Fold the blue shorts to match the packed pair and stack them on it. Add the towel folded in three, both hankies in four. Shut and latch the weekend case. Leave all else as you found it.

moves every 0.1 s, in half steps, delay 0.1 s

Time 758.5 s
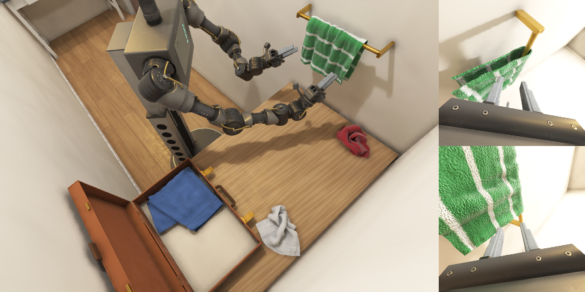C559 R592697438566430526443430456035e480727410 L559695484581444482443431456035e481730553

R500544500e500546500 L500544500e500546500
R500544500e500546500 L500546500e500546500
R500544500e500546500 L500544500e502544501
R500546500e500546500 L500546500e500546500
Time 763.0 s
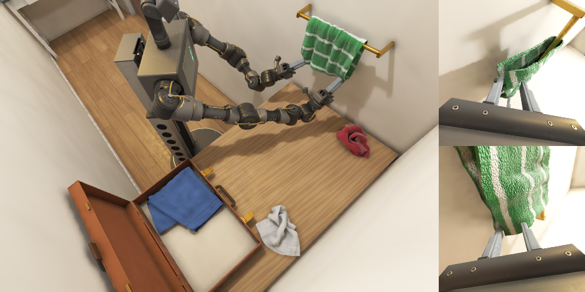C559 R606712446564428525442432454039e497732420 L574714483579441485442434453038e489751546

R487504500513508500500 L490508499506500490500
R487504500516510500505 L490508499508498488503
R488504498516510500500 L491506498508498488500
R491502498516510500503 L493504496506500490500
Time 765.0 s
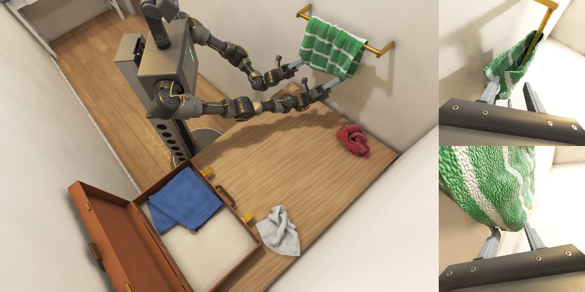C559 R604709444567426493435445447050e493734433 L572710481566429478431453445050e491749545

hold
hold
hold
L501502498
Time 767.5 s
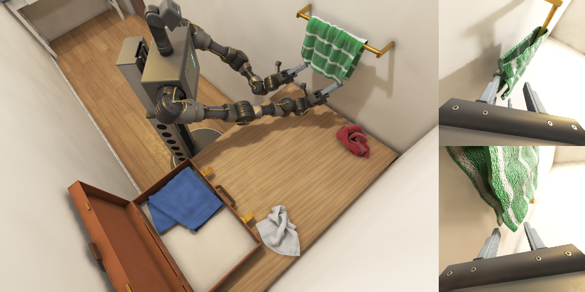C559 R604718444567426493435445447050e493742433 L572719481566429478431453445050e492757545

hold
hold
hold
hold
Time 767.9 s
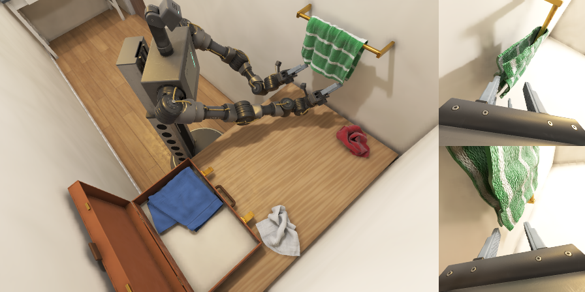C559 R604718444567426493435445447050e493742433 L572719481566429478431453445050e492757545

hold
hold
hold
hold
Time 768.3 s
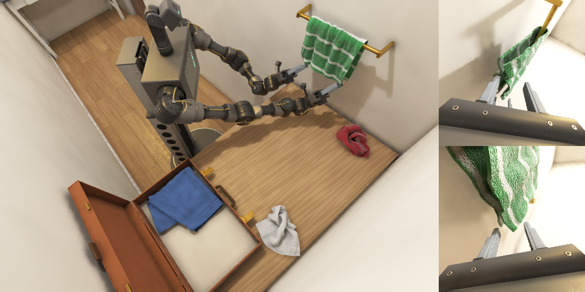C559 R604718444567426493435445447050e493742433 L572719481566429478431453445050e492757545

hold
hold
hold
hold
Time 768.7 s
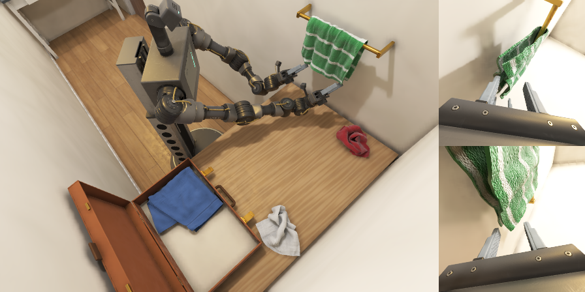C559 R604718444567426493435445447050e493742433 L572719481566429478431453445050e492757545

R499496502 L500498500
R499494502 L502494501
R497492503 L506490502
R499490502 L506488502
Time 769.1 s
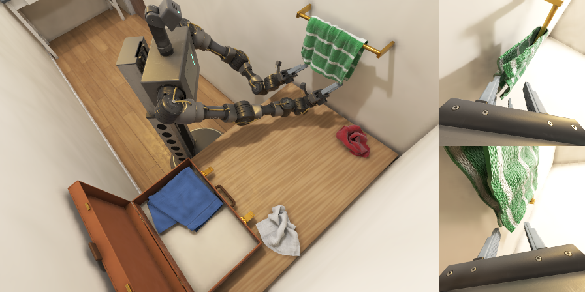C559 R604717444567426493435445447050e493743433 L572719481566429478431453445050e492757545

R499486502 L504486501
R499482502 L502484501
R499482502 L502482501
R500482500 L500482500
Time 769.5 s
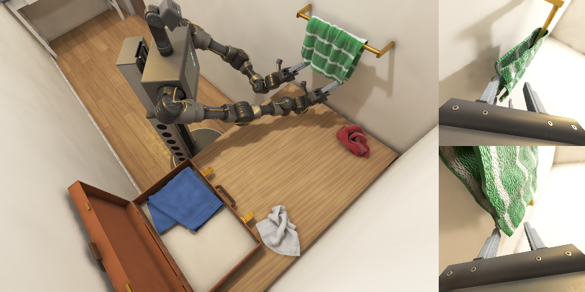C559 R604715444567426493435445447050e492744434 L573716481566429478431453445050e493756546

R500484500 L500482500
R500482500 L500482500
R500484500 L500482500
R500484500 L498482499
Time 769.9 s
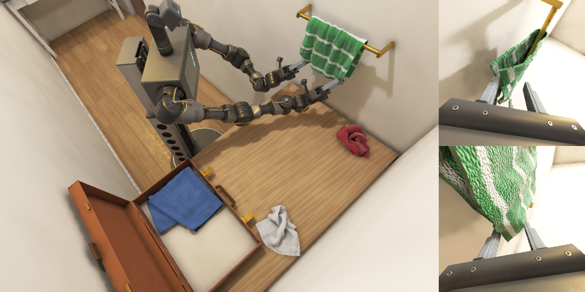C559 R604711444567426493435445447050e491744434 L573712481566429478431453445050e494754547

R498488499 L498486499
R498492499 L498490499
hold
R500498500
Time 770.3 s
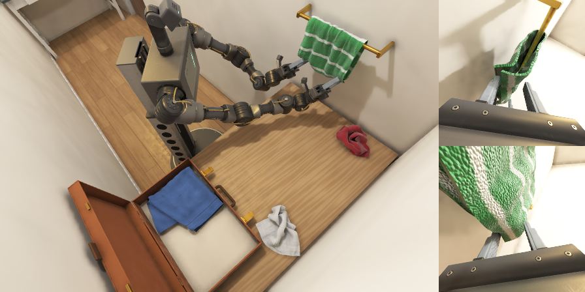C559 R604709444567426493435445447050e491745434 L573710481566429478431453445050e495753548

hold
hold
hold
hold
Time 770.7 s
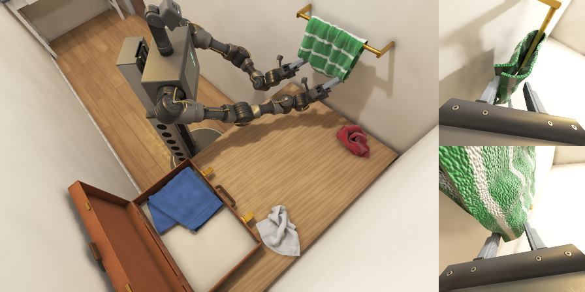C559 R604709444567426493435445447050e491745434 L573710481566429478431453445050e495753548

hold
hold
hold
hold
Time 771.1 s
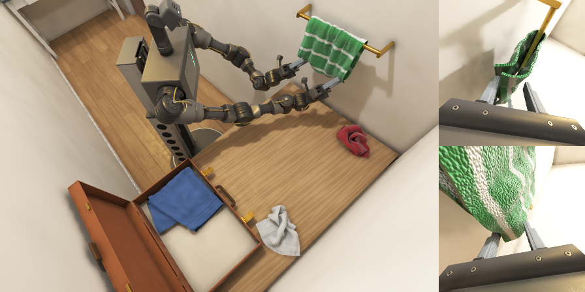C559 R604709444567426493435445447050e491745434 L573710481566429478431453445050e495753548

hold
hold
hold
hold
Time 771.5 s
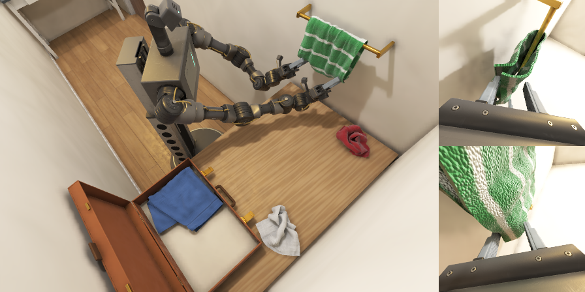C559 R604709444567426493435445447050e491745434 L573710481566429478431453445050e495753548

hold
R500498500 L499498502
R500496500500500500503 L499496502500500500503
R498492499 L502492501
R497490500 L500488500500500500504
R498488499 L500484500
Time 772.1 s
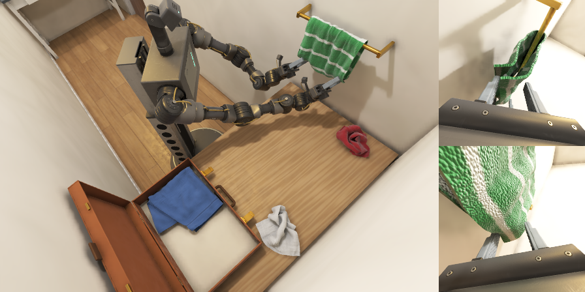C559 R604708444567426493435445447053e491745434 L573709481566429478431453445052e495753548

R498486499 L500484500
R498486499 L500484500
R498488499500500500503 L500488500
R498490499 L500490500
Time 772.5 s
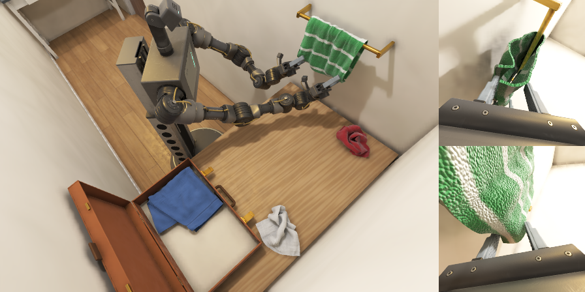C559 R604706444567426493435445447053e491746434 L573706481566429478431453445054e496752549

R500494500 L500494500500500500503
hold
hold
hold
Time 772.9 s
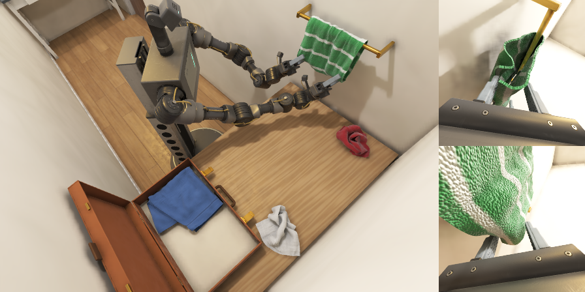C559 R604705444567426493435445447056e491746434 L574705481566429478431453445057e496751549

R497498500
hold
hold
hold
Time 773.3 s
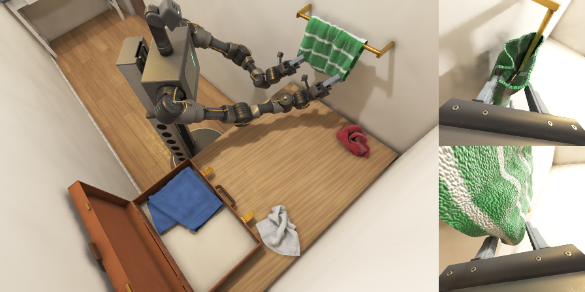C559 R604704444567426493435445447056e490746434 L573705481566429478431453445057e496751549

R500500500500500500491 L500500500500500500490
L500498500
R501498498
hold
hold
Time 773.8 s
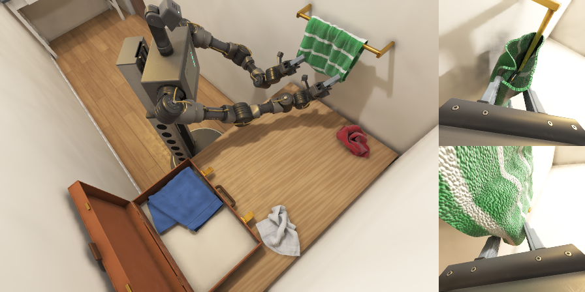C559 R604704444567426493435445447047e491746434 L574705481566429478431453445047e496751549

R500500500500500500490 L500500500500500500490
hold
L500498500
R500498500 L500498500
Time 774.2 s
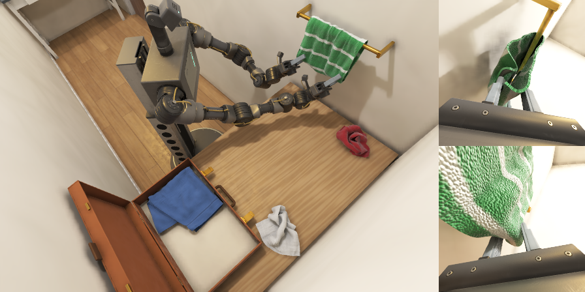C559 R604704444567426493435445447037e491746434 L574705481566429478431453445037e496751549

hold
R500498500500500500490 L500500500500500500490
L500500500500500500490
hold
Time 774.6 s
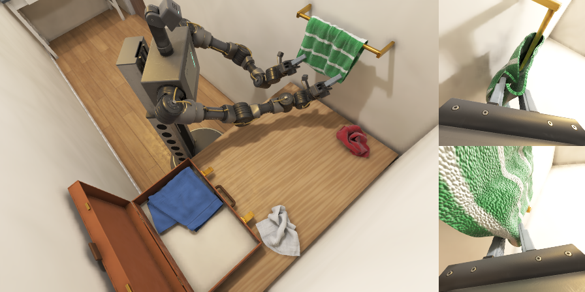C559 R604704444567426493435445447027e491745434 L574705481566429478431453445027e496751549

L500498500
R500500500500500500490 L500498500500500500490
R500498500500500500490 L500498500500500500490
L501500498500500500490
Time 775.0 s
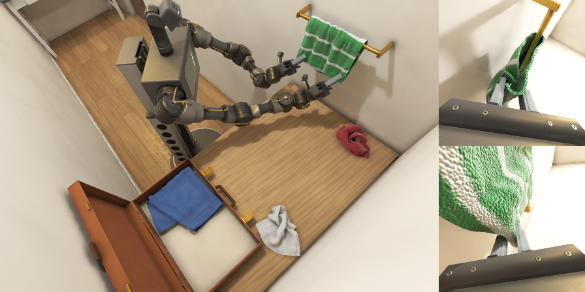C559 R604704444567426493435445448017e491745434 L574704481566429478431453445024e497751549

hold
R500500500
R500500500500500500491 L499498502500500500493
hold
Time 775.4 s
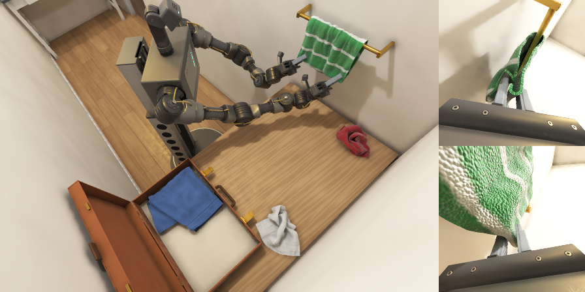C559 R604704444567426493435445448013e491745434 L574704481566429478431453445013e497751549

L500498500
R500500500500500500494 L501500498500500500494
R501498498500500500494 L501498498500500500494
R503498500500500500495
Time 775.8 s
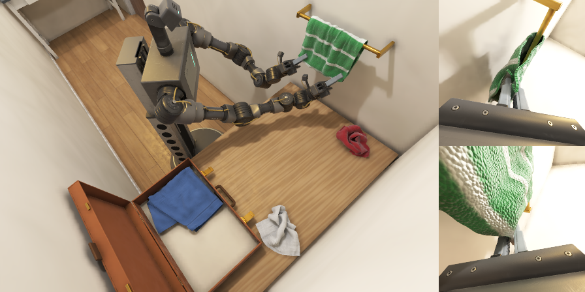C559 R604704444567426493435445448010e491745434 L574704481567429478431453445007e497751549

R502498501500500500495
R500500500500500500495
hold
hold
hold
